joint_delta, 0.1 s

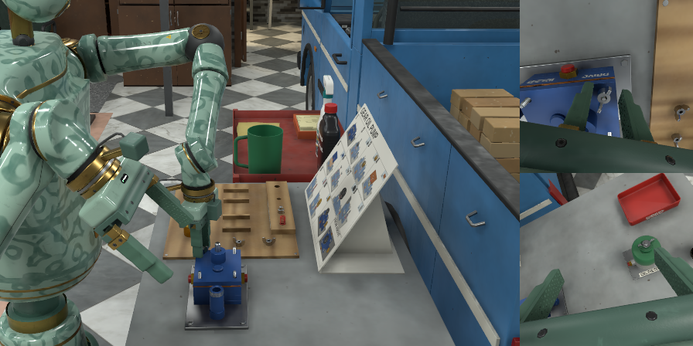R joints -5 61 53 141 120 -127 -98, 352 -431 345, 68 -2 -73, -15 -98 -12, 110. L joints 107 6 -128 110 -109 61 -115, 359 27 70, 2 0 -100, 32 95 1, 32. Torso joints 380. Base. Camera 438 -1152 763, 3 91 -40, 100 -3 1

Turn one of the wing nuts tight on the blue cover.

R500500500500500500500500 L504515523508498527631500 B500500500
